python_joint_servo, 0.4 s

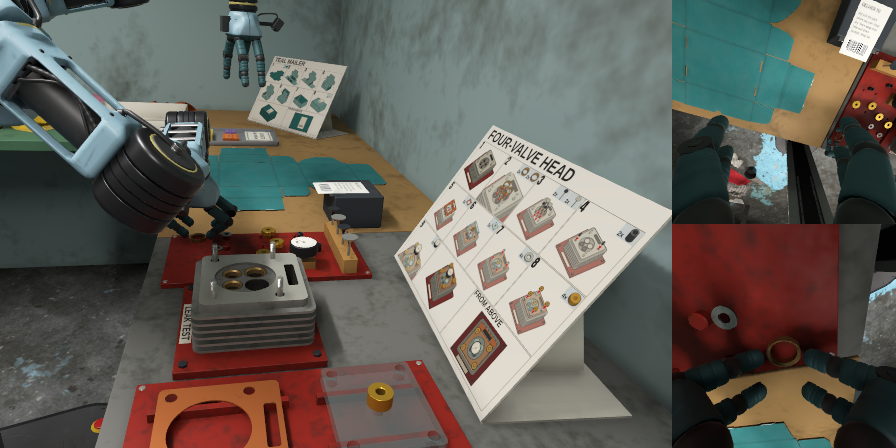R joints 41 39 -74 118 -133 80 103, 362 -61 812, 10 18 -98, -87 49 0, 33, tips 18 -25 110, 19 24 109, -19 25 109, -19 -25 109. L joints 104 32 -90 84 -79 98 -37, 518 135 1090, 0 0 -100, 0 -100 0, 112, tips 19 66 131, 19 -66 131, -19 -66 131, -19 66 131. Torso joints 715. Base. Camera 155 -934 1213, 47 80 -38, 87 -48 7
right.servo_j([0.724, 0.677, -1.298, 2.064, -2.320, 1.402, 1.801])
right.gripper.move(0.033)
right.move_thumb(0.018, -0.025, 0.110)
right.move_index(0.019, 0.024, 0.109)
right.move_middle(-0.019, 0.025, 0.109)
right.move_ring(-0.019, -0.025, 0.109)
left.servo_j([1.808, 0.555, -1.569, 1.460, -1.384, 1.718, -0.652])
left.gripper.move(0.112)
left.move_thumb(0.019, 0.066, 0.131)
left.move_index(0.019, -0.066, 0.131)
left.move_middle(-0.019, -0.066, 0.131)
left.move_ring(-0.019, 0.066, 0.131)
torso.move(0.715)
base.move(0.000, 0.000, 0.000)

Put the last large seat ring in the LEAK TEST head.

right.servo_j([0.724, 0.677, -1.298, 2.063, -2.319, 1.401, 1.800])
right.gripper.move(0.016)
right.move_thumb(0.018, -0.019, 0.108)
right.move_index(0.019, 0.018, 0.107)
right.move_middle(-0.019, 0.019, 0.107)
right.move_ring(-0.019, -0.019, 0.108)
left.servo_j([1.808, 0.554, -1.569, 1.458, -1.384, 1.718, -0.653])
